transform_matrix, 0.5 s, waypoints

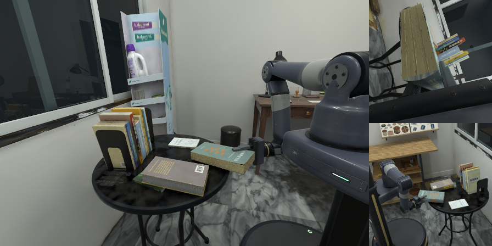R 231 -248 37, 100 -7 -5, 4 -5 100, 37. Base. Camera 589 306 390, -24 -92 -31, -96 26 -4
matrix: 0.068 0.045 0.997 0.231 0.996 -0.054 -0.066 -0.248 0.051 0.998 -0.048 0.037; gripper: 0.037
base: 0.000 0.000 0.000

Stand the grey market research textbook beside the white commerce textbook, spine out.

matrix: 0.265 0.113 0.958 0.315 0.831 -0.531 -0.167 -0.347 0.489 0.840 -0.234 0.160; gripper: 0.023
